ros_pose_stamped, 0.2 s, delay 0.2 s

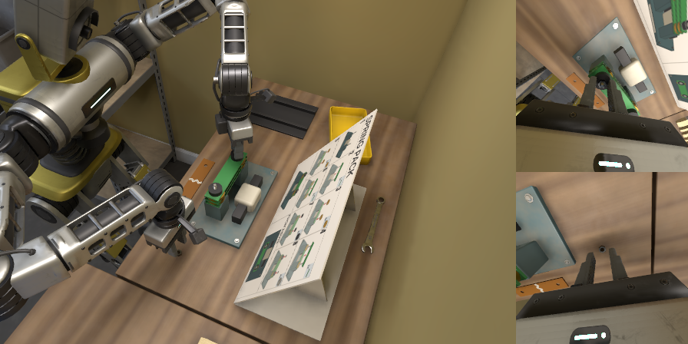R 382 -185 43, 0 0 -100, -8 -100 0, 26. L 423 63 124, 0 0 -100, 62 -79 0, 21. Base. Camera 686 -518 823, -21 59 -78, 93 36 2
right_pose: {position: {x: 0.3822, y: -0.1851, z: 0.0428}, orientation: {x: -0.999, y: 0.041, z: 0.001, w: 0.001}}
right_gripper: {position: 0.0263}
left_pose: {position: {x: 0.4225, y: 0.0627, z: 0.1241}, orientation: {x: -0.945, y: -0.326, z: 0.001, w: 0.000}}
left_gripper: {position: 0.0213}
base: {forward: 0.0000, left: 0.0000, turn_left: 0.000}

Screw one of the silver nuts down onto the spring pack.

right_pose: {position: {x: 0.3821, y: -0.1851, z: 0.0428}, orientation: {x: -0.999, y: 0.041, z: 0.001, w: 0.001}}
left_pose: {position: {x: 0.4224, y: 0.0624, z: 0.1247}, orientation: {x: -0.799, y: -0.601, z: 0.001, w: -0.001}}
